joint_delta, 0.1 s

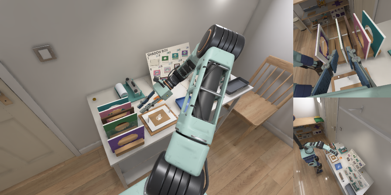R joints 56 52 20 95 -153 -73 -143, 434 -118 177, 4 82 -57, 100 -5 0, 27. Torso joints 430. Base. Head -29 46. Camera -10 96 767, 61 -33 -72, -48 -88 0

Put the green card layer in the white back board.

R484515503525510541493500 B500500500
